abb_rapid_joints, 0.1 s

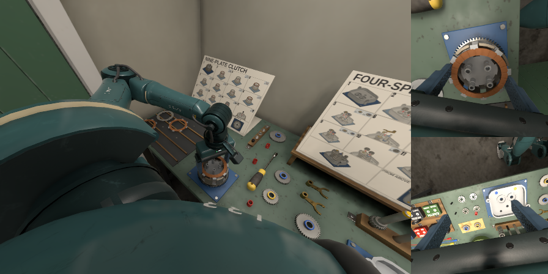R joints 118 -11 66 120 51 99 61, 191 -453 351, 0 0 -100, 0 100 0, 110. L joints 79 65 -93 137 -103 84 -39, 302 222 80, 0 0 -100, -93 38 0, 96. Torso joints 419. Base. Head 44 46. Camera 87 56 503, 50 48 -72, 69 -72 0
T_ROB_R: MoveAbsJ [118.0,-11.2,65.6,120.5,50.8,98.7,61.5], vmax, fine, tool0;
T_ROB_R: g_MoveTo 110.0;
T_ROB_L: MoveAbsJ [79.3,65.1,-93.3,137.2,-102.5,84.4,-39.4], vmax, fine, tool0;
T_ROB_L: g_MoveTo 96.1;
Set_torso [419.4];
Set_base [0.0,0.0,0.0];
Set_head [44.0,46.2];

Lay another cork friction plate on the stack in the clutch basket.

T_ROB_L: MoveAbsJ [79.1,65.0,-93.4,137.1,-102.8,84.3,-39.4], vmax, fine, tool0;
T_ROB_L: g_MoveTo 88.3;
